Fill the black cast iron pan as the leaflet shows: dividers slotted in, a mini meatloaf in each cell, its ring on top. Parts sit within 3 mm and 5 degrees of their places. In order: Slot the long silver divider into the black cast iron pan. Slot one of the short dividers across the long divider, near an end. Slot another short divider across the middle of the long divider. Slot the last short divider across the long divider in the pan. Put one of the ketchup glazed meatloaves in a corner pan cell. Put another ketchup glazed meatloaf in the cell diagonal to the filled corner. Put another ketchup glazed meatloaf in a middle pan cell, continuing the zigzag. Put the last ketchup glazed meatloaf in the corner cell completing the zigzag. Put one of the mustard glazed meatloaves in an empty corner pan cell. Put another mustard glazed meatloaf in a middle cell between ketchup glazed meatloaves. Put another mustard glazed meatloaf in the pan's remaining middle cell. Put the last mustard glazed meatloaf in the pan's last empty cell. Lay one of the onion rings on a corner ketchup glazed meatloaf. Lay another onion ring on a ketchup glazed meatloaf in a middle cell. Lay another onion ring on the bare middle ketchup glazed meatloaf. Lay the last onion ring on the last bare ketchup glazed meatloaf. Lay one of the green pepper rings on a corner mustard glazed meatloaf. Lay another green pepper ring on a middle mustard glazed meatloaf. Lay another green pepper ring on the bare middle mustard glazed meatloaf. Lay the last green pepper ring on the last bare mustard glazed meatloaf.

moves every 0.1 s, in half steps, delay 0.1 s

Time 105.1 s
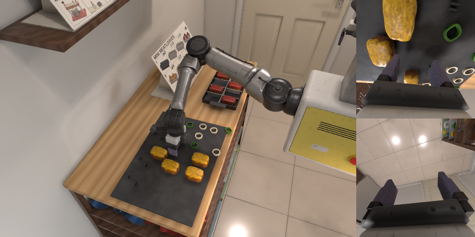C546 R694679533500600500412500547094e729646460 L482736430500600500544499590068e510657499

L469464499
L447474497
L434494494500496500500
L435514495500494500500
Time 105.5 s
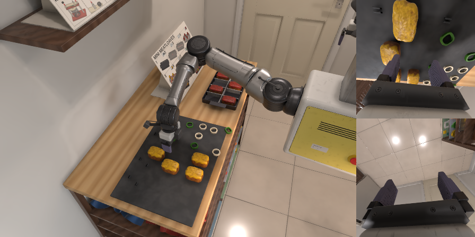C546 R694679533500600500412500547094e729646460 L474729430500600500543500590068e510657499

L458528496
L482532500
L496526501
L500514500
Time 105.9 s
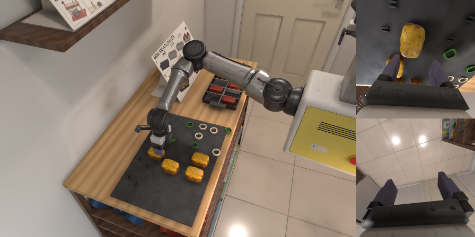C546 R694679533500600500412500547094e729646460 L467735429501600500541499591068e505660495

L500506500
hold
hold
hold
L484500500500502500500
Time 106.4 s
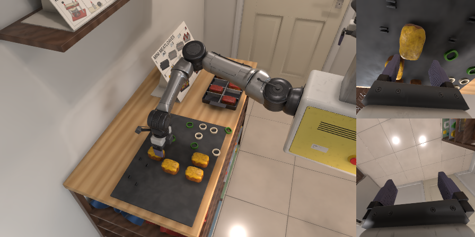C546 R694679533500600500412500547094e729646460 L467736429500600500541499591068e505660494

L467500500500506500500
L461498499500508500500
L467498500500506502500
L478500499500504502500
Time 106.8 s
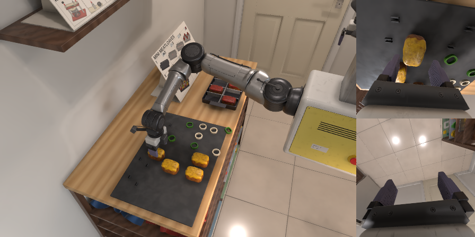C546 R694679533500600500412500547094e729646460 L460736429501600500545499589068e504661493

L485500501
hold
hold
hold
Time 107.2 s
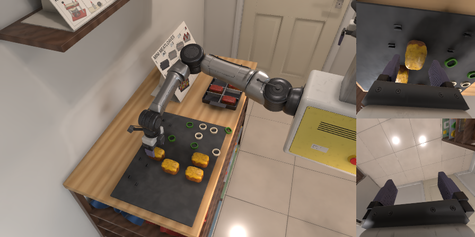C546 R694679533500600500412500547094e729646460 L458736429500600500546500589068e503662491

L500514500500498500495
L498528500500496500500
L498532500
L498526500
L498514500
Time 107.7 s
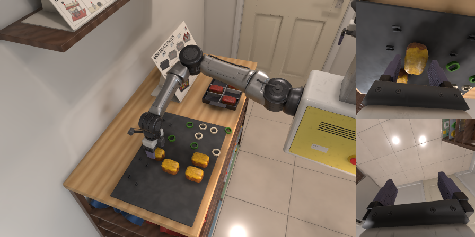C546 R694679533500600500412500547094e729646460 L458741429500600500545500590063e502663490

hold
hold
L502500500500500500482
hold
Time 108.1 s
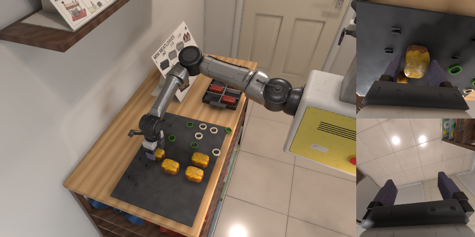C546 R694679533500600500412500547094e729646460 L457742429500600500544500590063e501663489

hold
hold
hold
hold
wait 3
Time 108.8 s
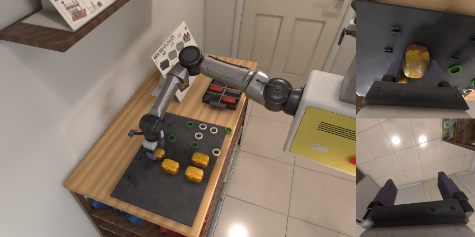C546 R694679533500600500412500547094e729646460 L458742429500600500544500590053e501663490

hold
hold
hold
L498484500500500500496
L500466502
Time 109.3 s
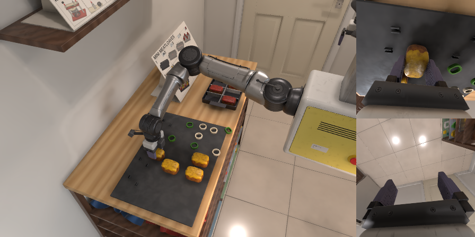C546 R694679533500600500412500547094e729646460 L458742429500600500544500590048e501663490

L508448510
L518440521
L535446542
L551458560
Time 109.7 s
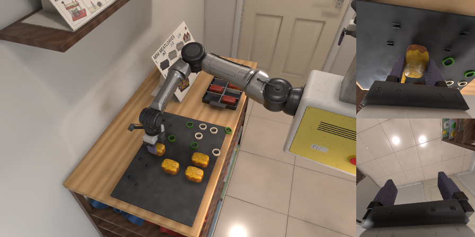C546 R694679533500600500412500547094e729646460 L459733431500600500544500590048e505660494

L564474575
L571486581500498498500
L574494586
L574496586
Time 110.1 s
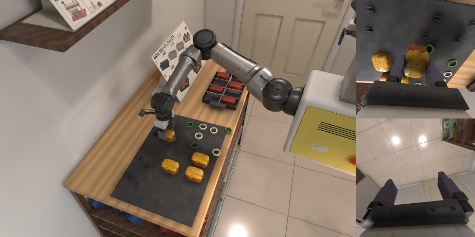C546 R694679533500600500412500547094e729646460 L472727446500600500544500590048e519652507

L574496586500498500500
L574496586
L575498588e606478545
L575498588
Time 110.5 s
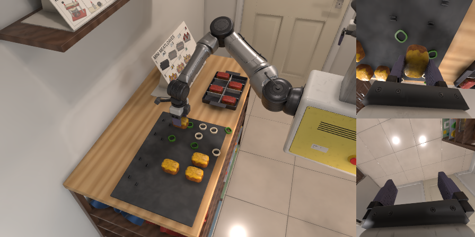C546 R694679533500600500412500547094e729646460 L488726464499600500543500590048e539645518

L574498586500498498500
L574498586
L574496586500498500500
L574496586
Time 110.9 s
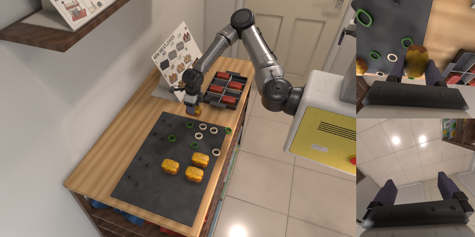C546 R694679533500600500412500547094e729646460 L504726483500600500542500591048e562641525

L574498586
L574498586
L573496588
L573496588
